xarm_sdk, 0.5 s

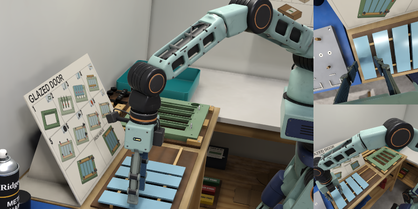R 434 525 899, 0 0 -100, 2 -100 0, 59. Base. Camera 198 1592 1534, 18 -92 -35, -97 -22 9
arm.set_servo_cartesian([433.6, 525.2, 899.0, -179.8, -0.1, 1.1])
arm.set_gripper_position(362)
base.move(0.0, 0.0, 0.0)

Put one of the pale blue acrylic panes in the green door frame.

arm.set_servo_cartesian([434.7, 524.9, 888.9, -180.2, -0.1, 0.5])
